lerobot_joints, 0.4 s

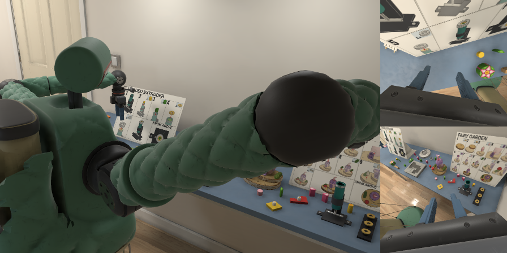R joints 8 125 -12 115 -17 45 115, 628 -474 389, 40 60 -70, 84 -55 0, 35. L joints 88 94 -87 108 91 -91 2, 567 696 152, 0 0 -100, -22 -98 0, 64. Torso joints 577. Base. Camera -304 -910 795, 61 71 -36, 77 -64 2
{"right_j1.pos": 8.5, "right_j2.pos": 124.7, "right_j3.pos": -12.2, "right_j4.pos": 115.3, "right_j5.pos": -16.6, "right_j6.pos": 45.4, "right_j7.pos": 115.1, "right_grip.pos": 32, "left_j1.pos": 88.4, "left_j2.pos": 93.9, "left_j3.pos": -86.8, "left_j4.pos": 108.4, "left_j5.pos": 90.7, "left_j6.pos": -91.3, "left_j7.pos": 2.0, "left_grip.pos": 58, "t1.pos": 577.5, "forward.pos": 0.0, "left.pos": 0.0, "turn_left.pos": 0.0}

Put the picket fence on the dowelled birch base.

{"right_j1.pos": 8.4, "right_j2.pos": 124.6, "right_j3.pos": -12.1, "right_j4.pos": 115.3, "right_j5.pos": -16.7, "right_j6.pos": 45.4, "right_j7.pos": 115.2, "right_grip.pos": 32, "left_j1.pos": 91.1, "left_j2.pos": 95.7, "left_j3.pos": -90.4, "left_j4.pos": 98.6, "left_j5.pos": 89.8, "left_j6.pos": -90.2, "left_j7.pos": -14.7, "left_grip.pos": 58, "t1.pos": 577.8, "forward.pos": 0.0, "left.pos": 0.0, "turn_left.pos": 0.0}
